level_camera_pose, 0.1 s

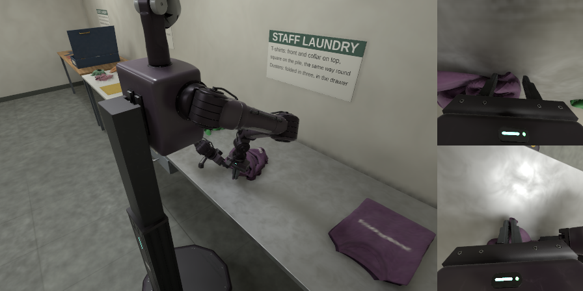R 56 837 1012, -14 99 9, -82 -16 55, 4. L -2 872 1172, 50 79 35, -57 0 82, 55. Base. Camera 1693, -2 54 84, 100 4 0
R514709503486599509418484555004 L500718543550579535443500582055 B500500500

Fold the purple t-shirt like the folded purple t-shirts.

R514709503486599509418483555005
